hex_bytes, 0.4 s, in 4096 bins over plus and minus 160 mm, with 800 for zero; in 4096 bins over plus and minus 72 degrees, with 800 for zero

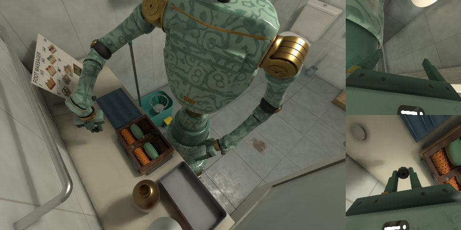R -323 722 394, -1 100 1, 97 1 23, 29. L 211 971 390, -76 64 -6, -23 -36 -91, 110. Base. Camera 1606, 5 83 56, 100 -6 0

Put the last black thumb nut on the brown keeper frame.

571BFA8218067F862BDD0800800800800800800000800800800
